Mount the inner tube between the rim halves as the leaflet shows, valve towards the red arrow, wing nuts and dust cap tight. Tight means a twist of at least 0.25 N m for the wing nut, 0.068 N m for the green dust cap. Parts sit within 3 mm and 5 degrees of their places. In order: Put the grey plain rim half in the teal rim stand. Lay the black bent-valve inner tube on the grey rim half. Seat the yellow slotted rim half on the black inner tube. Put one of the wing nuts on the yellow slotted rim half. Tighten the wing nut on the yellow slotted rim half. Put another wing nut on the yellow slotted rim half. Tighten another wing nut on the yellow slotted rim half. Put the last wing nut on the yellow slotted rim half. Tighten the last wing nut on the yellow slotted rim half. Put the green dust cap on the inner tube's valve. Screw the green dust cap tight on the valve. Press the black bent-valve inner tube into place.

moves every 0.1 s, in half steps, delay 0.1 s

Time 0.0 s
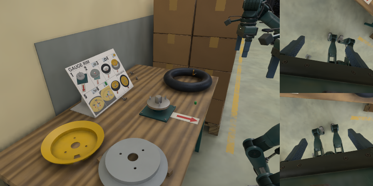C528 R628568473501600500519500598110e671524533 L611566378500600500518500598110e670515332

hold
B501501500
B504503499
B508507498
B513511497
B517515497
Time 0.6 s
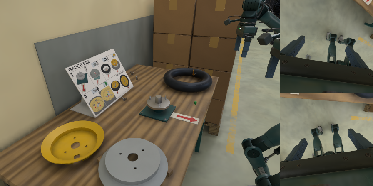C528 R626568472500600500519500598110e668524531 L609566378500600500519500598110e666515331

B521518496
B524521495
B528524494
B531527494
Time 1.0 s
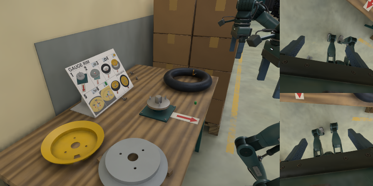C528 R616568467500600500520500598110e658524525 L597566373500600500520500598110e653515325

B534529493
B537531492
B540533492
B542536492
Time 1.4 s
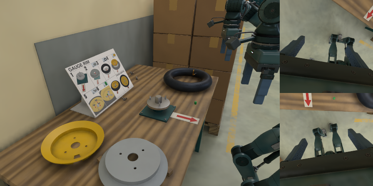C528 R602568461500600500522500598110e647524519 L582566367500600500522500598110e639515319

B544538491
B545539491
B547539491
B547540490
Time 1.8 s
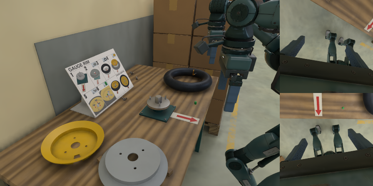C528 R579568451500600500525500597110e623524507 L556566358500600500524500597110e609515307

B548540490
B548540490
B547540491
B546539491
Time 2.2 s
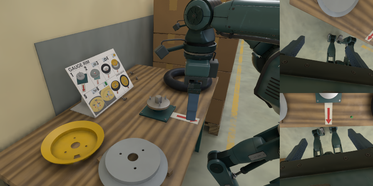C528 R560568444500600500527500596110e608524499 L534566351500600500527500596110e589515300

B544538491
B543537491
B541535491
B539532492
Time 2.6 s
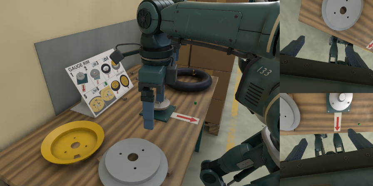C528 R536568435501600500530500595110e584524488 L508566343500600500530500596110e558515290

B536531493
B533528494
B530526494
B527522494
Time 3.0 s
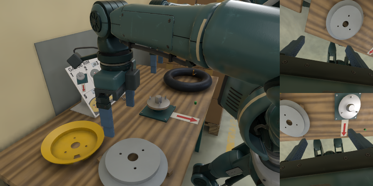C528 R519568429501600500532500595110e568524482 L489566338500600500532500595110e539515284

B523520495
B519516496
B515513497
B510509498
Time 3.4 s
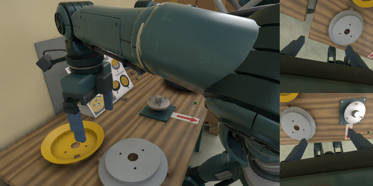C528 R509568427501600500533500594110e561524479 L478566336500600500533500594110e530515281

B506506499
hold
hold
hold
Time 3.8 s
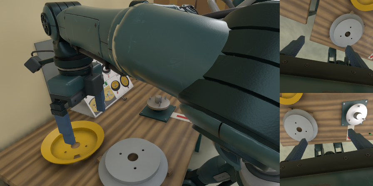C528 R506568425501600500534500594110e558524478 L474566334500600500533500594110e526515280

hold
L498500494500498500500
L498500484500496500500
L498500470500492502500
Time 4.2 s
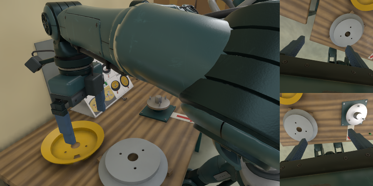C528 R506568425500600500534500594110e558524478 L474566334500600500533500594110e526515280

L499502454502488502500
L499504440502484502500e526516462
L501510430502482502500e532520458
L503516422502480502500e535530452
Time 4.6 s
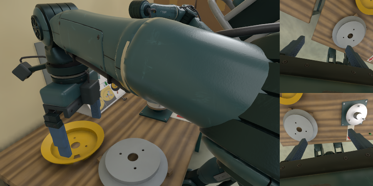C528 R506568425500600500534500594110e558524478 L474566325499600501525499597110e529518274

L507524416504478500500e535544444
L511534418506478498500e533554444
L515544426508480496500e531564444
L517556436508482494500e525572450
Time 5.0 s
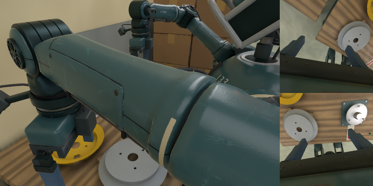C528 R506568425500600500534500594110e558524478 L476573307499600505508495600110e538530260

L517566450510486492500e516580456
L516574468510490490500e508590462
L516578490510496490500e494592474
L514580512510502490500e484596484
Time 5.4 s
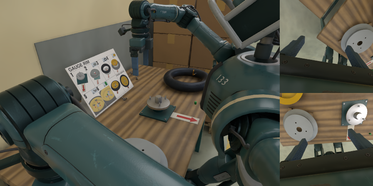C528 R506568425500600500534500594110e558524478 L479585298503599512499488599110e540544253

L510576532508506492500e474592494
L505570550506512494500
L503562564504516496500e452584515
L503554576502520498500e444572527
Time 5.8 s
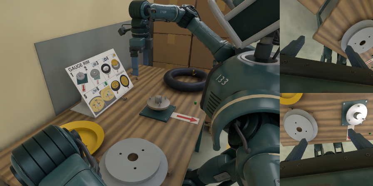C528 R506568425500600500534500594110e558524478 L481601304509598518503482598110e535563251

L501538582500524500500e440554535
L501528584498526502500e438546541
L501520580496524506500e442534543
L503514578494524508500e443524545
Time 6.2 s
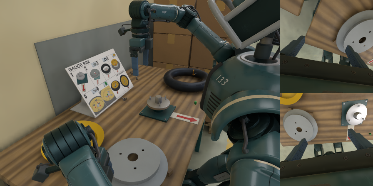C528 R506568425500600500534500594110e558524478 L482610323512598515521482596110e520578261

L501506570494522510500e450514543
L503502564494522510500e451506545
L503498554494520510500e460502540
L503496546494516510500e466498536
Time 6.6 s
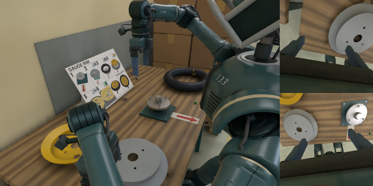C528 R506568425500600500534500594110e558524478 L482611336508599509536488593110e512580268

L502496534496512508500e476496526
L502498524496508506500e482496520
L500498512498506504500
hold
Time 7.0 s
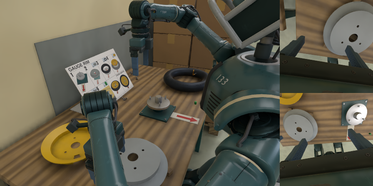C528 R506568425500600500534500594110e558524478 L483611344503600505545494589110e506579274

L500500500
hold
hold
R500512494500500500495 L500506500500500500490
R502526488500502500481 L500514500500500500477e502496498
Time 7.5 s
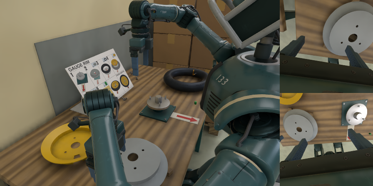C528 R506568425500600500534500594110e558524478 L483611345502600505546495588110e506579275

R504548478498504500500 L500520500e504496494
R504564472498504500467 L500520500500500500477
R504576468498504502500 L500522500
R504578466498504502460 L500522500500500500482
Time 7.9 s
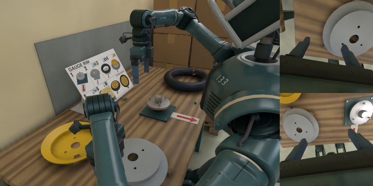C528 R507579421500600499536501593109e554528477 L483615345502600505546495588075e506580274

R506576464498504500460e478518492 L500522500
R506578464498506500460 L500522500500498500483
R504576464498506502462 L500522500
R506578466498504502460 L500520500500500500483
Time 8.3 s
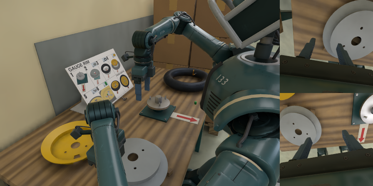C528 R508593414500600498539502592077e550531476 L483619345502600505546495589053e507581273

R506576466498504502465 L500520500
R506576466498504502460e472526480 L500522500500500500482
R504578466498506500500e470526476 L500522500
R504578466498506500467e470530476 L500522500500500498483
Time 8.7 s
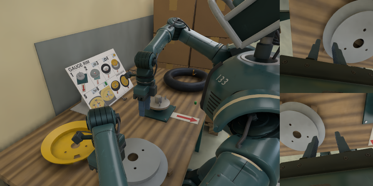C528 R509609407499600497542503591041e544537472 L483623345502600505546495589027e508582273

R504576466498504502500e470532474 L498522500
R506570468498504502477e472532472 L500522500500500500486
R506554474e478526476 L500518500
R502536484e486518484 L500516500
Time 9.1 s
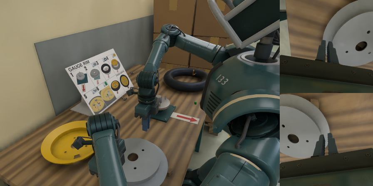C528 R510625400498600496545504589005e538544466 L483628345503600505546495589002e508583273

R500518492 L500510500
hold
hold
hold
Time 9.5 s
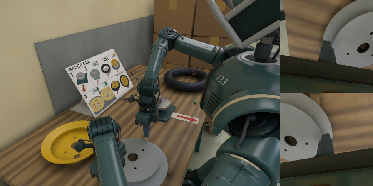C528 R510630398498600496546505589000e536546464 L483630345503600505546495589000e509584272

R502512506 L502514502
R502526512 L502530504
R502534508498502500500 L504538506
R498530502 L502532506
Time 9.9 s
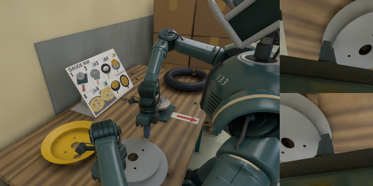C528 R511634399498600496546505589000e536548465 L483634345503600504546495589000e509585273

R496518492500500500500 L504520508
R492506486 L506508512
R492500484 L510500516
R492500484 L510498516
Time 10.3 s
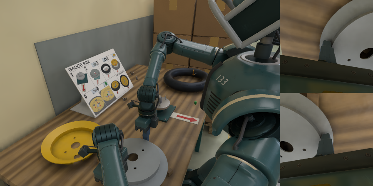C528 R509637397498600496546505589000e534550463 L485638348503600504546495589000e508587274

R492500484 L508498516
R492498482 L508496518
R492490482 L510490518
R492478482 L510478518
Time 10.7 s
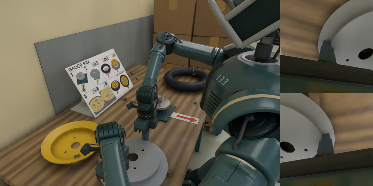C528 R509637397499600498547502588000e533550461 L485637348502600502545497589000e507588275

R492456486 L510456522
R494436494 L510438530
R496426512494502504500 L511430550506504498500
R498426530e536458542 L511432568506506498500
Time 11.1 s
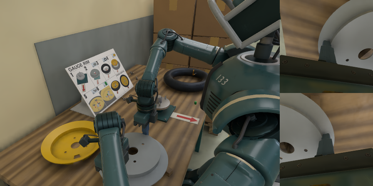C528 R509627399499600499547501588000e537545464 L485627351501600501546498589000e504585278

R500432544492504504500 L511436584506506496500e451476565
R499440552492504504500 L511444590508508496500e451460569
R499456558494504504500 L511458598508508496500e455460573
R501470564494504504500 L511474604508508498500e461476582
